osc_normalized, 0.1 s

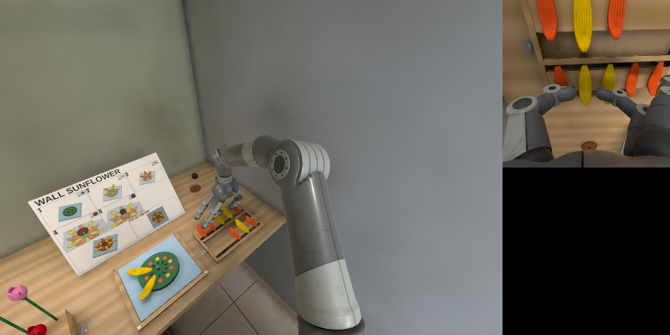R 674 177 37, -3 4 -100, -54 84 6, 32, tips 0 -29 158, 30 125 157, 0 27 160, -30 124 157. Base. Camera 27 146 751, 80 -10 -60, -13 -99 0

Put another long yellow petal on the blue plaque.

[-0.001, -0.003, -0.014, 0.000, 0.000, 0.000, 0.58, 0.000, 0.000, 0.000, 0.000, 0.000, 0.000, 0.000, 0.000, 0.000, 0.000, 0.000, 0.000, 0.000, 0.000, 0.000]
